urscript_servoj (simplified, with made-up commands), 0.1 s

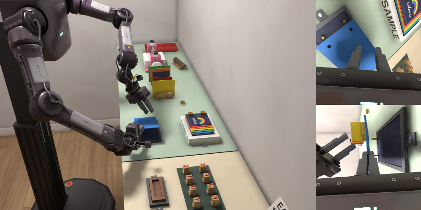R joints 23 38 -60 60 -28 49 99, 468 -108 83, 27 94 -20, 5 -22 -97, 2. L joints 70 15 -109 90 -47 -47 37, 496 -15 125, 52 -7 -85, 76 -41 50, 28. Torso joints 946. Base. Camera 620 -1291 913, -5 86 -51, 100 5 -2
right: servoj([0.4064, 0.6718, -1.0510, 1.0518, -0.4908, 0.8491, 1.7324])
right: rq_move(251)
left: servoj([1.2223, 0.2635, -1.9049, 1.5664, -0.8133, -0.8270, 0.6526])
left: rq_move(191)
set_torso([0.946])
set_base([0.000, 0.000, 0.0000])

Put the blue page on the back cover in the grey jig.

right: servoj([0.4051, 0.6675, -1.0508, 1.0519, -0.4895, 0.8462, 1.7314])
right: rq_move(255)
set_base([0.000, 0.000, -0.0002])
